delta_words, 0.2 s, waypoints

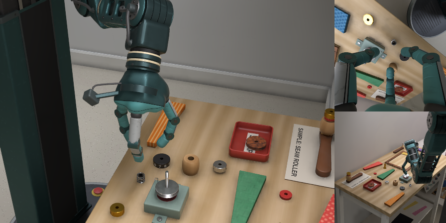R -43 605 786, 0 100 0, 22 0 97, 51, tips 0 -34 153, 29 17 153, -29 17 152. Base. Camera 707, 0 56 83, 100 0 0

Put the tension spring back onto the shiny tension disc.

R left 7 down 35 away 9 cw 2 open 1t500500500i500500500m500500500 B500500500
